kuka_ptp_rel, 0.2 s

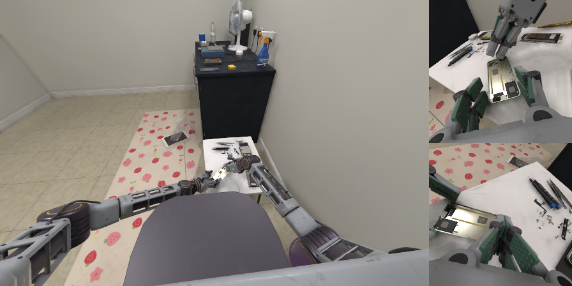R joints 14 18 -23 81 39 -52 152, 642 -149 38, 49 42 -76, 64 -77 -1, 0. L joints 44 28 -91 80 159 10 78, 575 -56 33, 55 -67 -50, -77 -63 -1, 66. Torso joints 22. Camera 90 -24 794, 72 -6 -69, -10 -100 -2

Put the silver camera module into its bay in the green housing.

R: PTP_REL {A1 0.20, A2 -0.05, A3 -0.13, A4 -0.15, A5 -0.36, A6 -0.52, A7 0.30}
L: GRIP(60.2)
